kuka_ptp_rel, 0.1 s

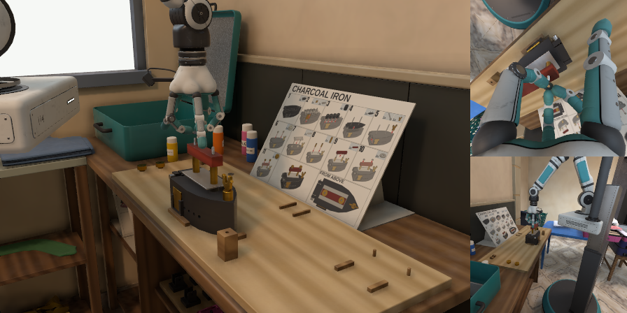R joints -30 17 129 0 34 5, 406 202 199, 0 0 -100, 90 43 0, 12, tips 0 -14 132, 97 -31 142, 8 11 132, -8 11 132, -98 -32 141. Torso joints 768. Base. Camera 398 -746 428, 10 95 -29, 99 -10 -1

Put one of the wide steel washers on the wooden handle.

PTP_REL {A1 0.02, A2 0.11, A3 0.01, A4 0.00, A5 -0.13, A6 -0.02}
GRIP(0.0)
